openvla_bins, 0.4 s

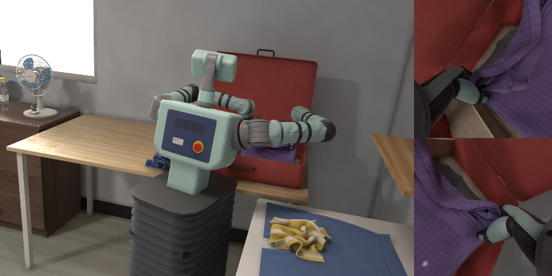R 432 53 1953, -14 99 7, 15 -5 99, 3, tips 14 33 103, 17 49 105, 3 48 104. L 220 19 1998, -14 99 8, -40 2 -91, 2, tips 14 -30 105, 17 -45 105, 5 -45 104. Base. Camera 748, 8 -95 -31

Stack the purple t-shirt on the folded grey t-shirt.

131 140 154 121 128 129 0 128 128 128 128 128 128 128 128 128 131 141 154 120 125 129 0 128 128 128 128 128 128 128 128 128 128 128 128
